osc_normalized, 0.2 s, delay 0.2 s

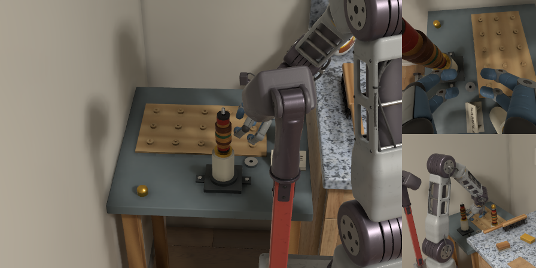R 676 266 107, 3 53 -85, 100 -5 0, 38, tips 19 -27 131, 18 27 131, -18 27 130, -18 -27 131. Camera -563 249 1118, 77 7 -64, 8 -100 -2

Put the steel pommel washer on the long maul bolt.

[0.004, -0.003, -0.097, -0.022, 0.008, -0.085, 0.39, 0.000, 0.000, 0.000, 0.000, 0.000, 0.000, 0.000, 0.000, 0.000, 0.000, 0.000, 0.000]
